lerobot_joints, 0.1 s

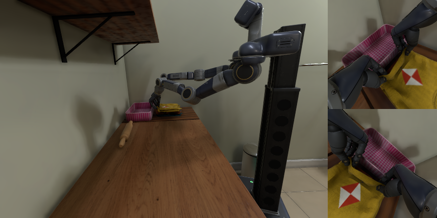R joints 19 83 -78 21 95 -64 -30, 714 -227 85, -17 2 -98, 87 48 -14, 2, tips 19 37 125, 21 54 127, 4 53 124, -11 49 120, -28 49 109. L joints -18 68 -28 34 25 -65 36, 669 -115 85, -15 -30 -94, -99 7 14, 1, tips 12 -38 125, 23 -53 126, 2 -55 125, -12 -43 119, -28 -49 110. Torso joints 516. Base. Camera 194 991 394, 34 -90 -27, -94 -34 -5
{"right_j1.pos": 18.9, "right_j2.pos": 82.7, "right_j3.pos": -77.8, "right_j4.pos": 20.6, "right_j5.pos": 95.1, "right_j6.pos": -64.3, "right_j7.pos": -30.2, "right_grip.pos": 2, "right_thumb_x.pos": 18.7, "right_thumb_y.pos": 36.7, "right_thumb_z.pos": 125.1, "right_index_x.pos": 21.0, "right_index_y.pos": 53.8, "right_index_z.pos": 126.6, "right_middle_x.pos": 4.1, "right_middle_y.pos": 53.0, "right_middle_z.pos": 124.2, "right_ring_x.pos": -11.5, "right_ring_y.pos": 49.0, "right_ring_z.pos": 119.6, "right_little_x.pos": -28.0, "right_little_y.pos": 49.1, "right_little_z.pos": 109.3, "left_j1.pos": -17.5, "left_j2.pos": 68.3, "left_j3.pos": -27.9, "left_j4.pos": 33.9, "left_j5.pos": 24.7, "left_j6.pos": -65.1, "left_j7.pos": 36.3, "left_grip.pos": 1, "left_thumb_x.pos": 11.7, "left_thumb_y.pos": -37.9, "left_thumb_z.pos": 124.7, "left_index_x.pos": 22.5, "left_index_y.pos": -52.8, "left_index_z.pos": 126.4, "left_middle_x.pos": 2.2, "left_middle_y.pos": -55.2, "left_middle_z.pos": 125.3, "left_ring_x.pos": -12.0, "left_ring_y.pos": -43.0, "left_ring_z.pos": 119.5, "left_little_x.pos": -27.9, "left_little_y.pos": -49.1, "left_little_z.pos": 109.7, "t1.pos": 516.4, "forward.pos": 0.0, "left.pos": 0.0, "turn_left.pos": 0.0}

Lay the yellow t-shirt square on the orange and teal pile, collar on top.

{"right_j1.pos": 19.0, "right_j2.pos": 82.8, "right_j3.pos": -77.7, "right_j4.pos": 20.9, "right_j5.pos": 95.1, "right_j6.pos": -64.5, "right_j7.pos": -30.1, "right_grip.pos": 0, "right_thumb_x.pos": 16.7, "right_thumb_y.pos": 47.3, "right_thumb_z.pos": 119.1, "right_index_x.pos": 20.5, "right_index_y.pos": 51.8, "right_index_z.pos": 123.6, "right_middle_x.pos": 4.0, "right_middle_y.pos": 59.0, "right_middle_z.pos": 124.2, "right_ring_x.pos": -12.5, "right_ring_y.pos": 61.1, "right_ring_z.pos": 121.1, "right_little_x.pos": -29.0, "right_little_y.pos": 61.1, "right_little_z.pos": 110.3, "left_j1.pos": -17.5, "left_j2.pos": 68.3, "left_j3.pos": -27.9, "left_j4.pos": 34.2, "left_j5.pos": 24.7, "left_j6.pos": -65.3, "left_j7.pos": 36.3, "left_grip.pos": 0, "left_thumb_x.pos": 16.7, "left_thumb_y.pos": -47.9, "left_thumb_z.pos": 119.7, "left_index_x.pos": 21.0, "left_index_y.pos": -51.8, "left_index_z.pos": 123.9, "left_middle_x.pos": 4.3, "left_middle_y.pos": -58.7, "left_middle_z.pos": 124.3, "left_ring_x.pos": -13.0, "left_ring_y.pos": -57.2, "left_ring_z.pos": 122.0, "left_little_x.pos": -29.4, "left_little_y.pos": -60.2, "left_little_z.pos": 110.1, "t1.pos": 516.4, "forward.pos": 0.0, "left.pos": 0.0, "turn_left.pos": 0.0}
